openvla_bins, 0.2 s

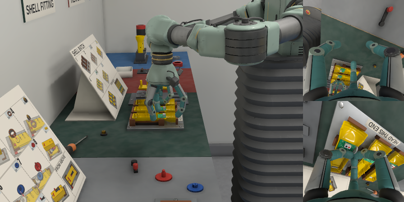R 33 11 1521, 2 96 26, -6 26 -96, 0, tips 0 -9 132, 5 5 132, -5 5 132. L 35 33 1169, 2 95 31, -66 25 -71, 70, tips 0 44 147, 38 -21 147, -37 -21 147. Base. Camera 519, -3 -95 -31

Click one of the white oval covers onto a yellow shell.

128 124 128 128 128 124 37 128 128 128 128 128 128 128 128 128 128 128 128 128 128 128 126 128 128 128 128 128 128 128 128 128 128 128 128
